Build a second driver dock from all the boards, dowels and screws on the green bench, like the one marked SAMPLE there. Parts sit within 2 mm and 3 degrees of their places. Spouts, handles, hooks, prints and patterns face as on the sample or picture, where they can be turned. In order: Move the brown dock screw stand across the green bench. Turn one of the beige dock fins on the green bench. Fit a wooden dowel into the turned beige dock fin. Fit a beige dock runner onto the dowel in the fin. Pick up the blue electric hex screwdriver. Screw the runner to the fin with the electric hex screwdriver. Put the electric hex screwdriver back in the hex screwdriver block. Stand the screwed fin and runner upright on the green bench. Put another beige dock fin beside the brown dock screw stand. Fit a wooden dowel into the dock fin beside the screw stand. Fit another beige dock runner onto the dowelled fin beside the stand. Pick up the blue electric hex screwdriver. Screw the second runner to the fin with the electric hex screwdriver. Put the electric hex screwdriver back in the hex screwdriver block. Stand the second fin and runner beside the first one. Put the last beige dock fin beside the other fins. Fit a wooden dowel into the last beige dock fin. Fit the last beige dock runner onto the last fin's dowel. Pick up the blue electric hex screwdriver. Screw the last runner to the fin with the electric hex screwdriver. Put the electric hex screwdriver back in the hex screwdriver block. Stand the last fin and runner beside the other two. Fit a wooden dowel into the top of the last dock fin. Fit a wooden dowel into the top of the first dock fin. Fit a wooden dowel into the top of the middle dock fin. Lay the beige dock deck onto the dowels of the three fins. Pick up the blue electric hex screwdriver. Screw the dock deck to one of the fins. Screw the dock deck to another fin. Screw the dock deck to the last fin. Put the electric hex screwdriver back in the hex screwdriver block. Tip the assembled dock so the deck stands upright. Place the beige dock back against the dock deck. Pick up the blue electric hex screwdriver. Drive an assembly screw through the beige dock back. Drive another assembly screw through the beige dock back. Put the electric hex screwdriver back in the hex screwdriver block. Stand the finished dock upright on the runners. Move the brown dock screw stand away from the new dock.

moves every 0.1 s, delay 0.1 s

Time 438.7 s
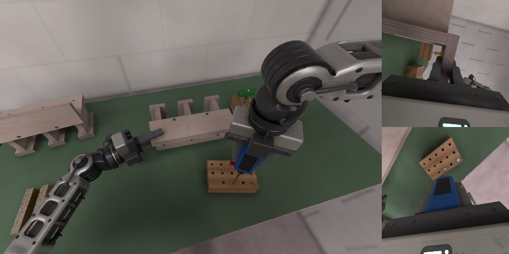C550 R530583298500600500594500465042e602523292 L477599328586500551500400499018e414597230 E500550

R501505504
R500506502
R500507501
R500506500
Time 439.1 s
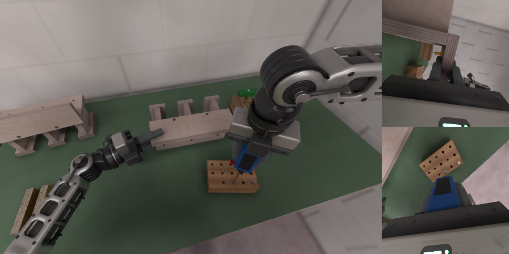C550 R531586299500600500594500465042e602524292 L477599328586500551500400499018e414597230 E500550

R500505500
R500505500
R501505499499500500500
hold
